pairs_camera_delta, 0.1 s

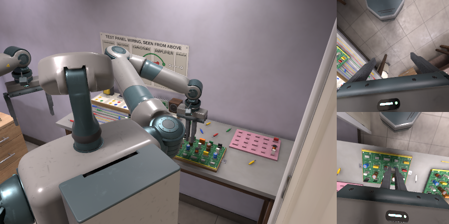R 102 126 1218, -1 85 52, -90 -24 36, 13. L -558 20 1083, -2 86 51, -80 30 -53, 128. Base. Camera 837, 2 -86 -51

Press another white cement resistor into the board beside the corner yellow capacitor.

R: position x=-22 y=+22 z=+0 rotation rx=-0.4 ry=-0.3 rz=+0.2 grip=-13 | L: position x=+0 y=+0 z=+0
